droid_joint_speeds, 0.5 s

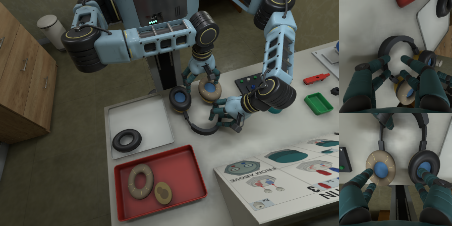R joints 101 12 -97 101 -80 84 0, 382 34 109, -1 -1 -100, -5 -100 1, 91, tips 18 -54 131, 19 54 131, -19 53 131, -19 -53 131. L joints 81 20 -88 58 -62 85 -99, 515 40 58, -35 -46 -82, -58 -58 57, 20, tips 19 18 131, 19 -18 131, -19 -18 131, -19 18 131. Torso joints 621. Base. Camera 761 -155 626, -50 6 -86, 34 93 -13

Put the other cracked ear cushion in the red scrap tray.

[-0.05, -0.21, -0.01, -0.21, -0.02, -0.02, 0.00, 0.18, 0.000, 0.000, 0.000, 0.000, 0.000, 0.000, 0.000, 0.000, 0.000, 0.000, 0.000, 0.000, 0.00, 0.00, 0.00, 0.00, 0.00, 0.00, 0.00, 0.82, 0.000, 0.000, 0.000, 0.000, 0.000, 0.000, 0.000, 0.000, 0.000, 0.000, 0.000, 0.000, 0.000, 0.000, 0.000, 0.000]
